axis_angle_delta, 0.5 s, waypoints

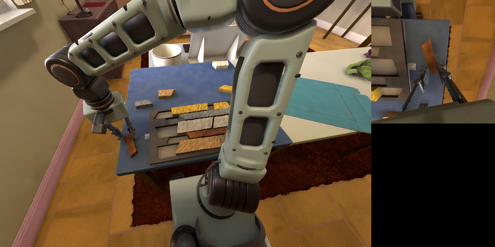R 273 300 836, 0 0 -100, -29 96 0, 25. Base. Camera -8 122 1252, 58 -10 -81, -18 -98 0

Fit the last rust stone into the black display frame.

position: 0.0 -0.1 1.9; rotation: 0.00 0.00 1.00 0.5; gripper: 1.3
